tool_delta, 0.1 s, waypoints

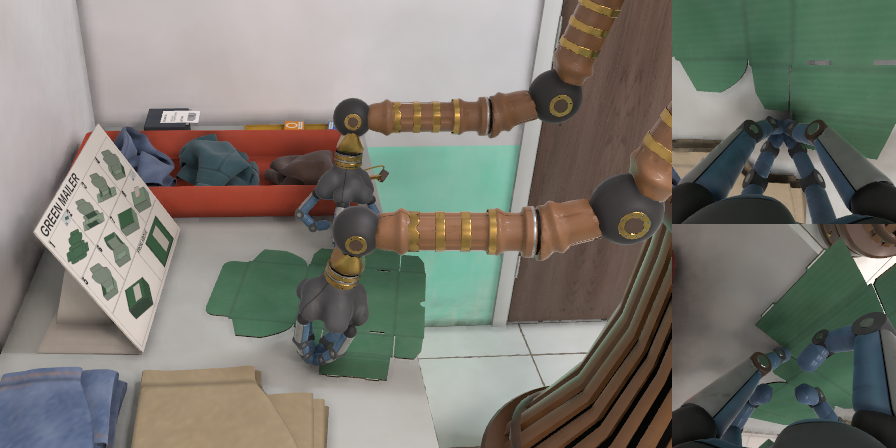R 27 959 1448, -8 98 -19, -10 -20 -97, 14, tips 0 0 178, 34 0 132, 0 34 132, -34 0 132. L -18 955 1085, -24 97 7, 77 14 62, 0, tips 0 8 179, 9 -1 179, 0 -10 180, -9 -1 179. Base. Camera 976, 1 53 85, 100 -2 0

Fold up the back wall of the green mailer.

R507509503502499504502t500498501i500500500m500499501r500500500 L481507496501499496501t500470478i458501465m500544464r542501465 B500500500
